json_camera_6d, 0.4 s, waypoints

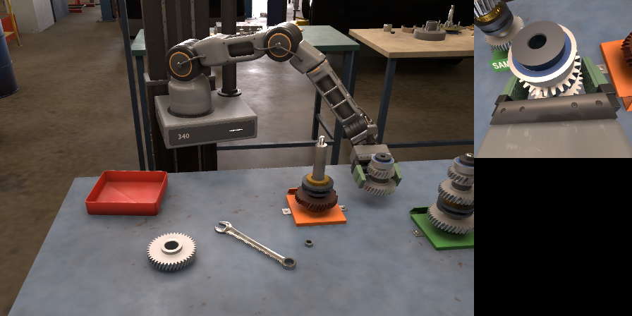R 379 59 1104, 10 77 -64, -99 5 -10, 88. Base. Camera 636, 0 -88 -47
{"arm": {"position": [0.379, 0.059, 1.104], "rotation": [0.045, -0.641, -0.766, -0.994, 0.046, -0.097], "gripper": 0.088}, "base": [0.000, 0.000, 0.000]}

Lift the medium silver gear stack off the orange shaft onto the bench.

{"arm": {"position": [0.380, 0.086, 1.120], "rotation": [0.041, -0.647, -0.762, -0.994, 0.052, -0.097], "gripper": 0.077}, "base": [0.000, 0.000, 0.000]}
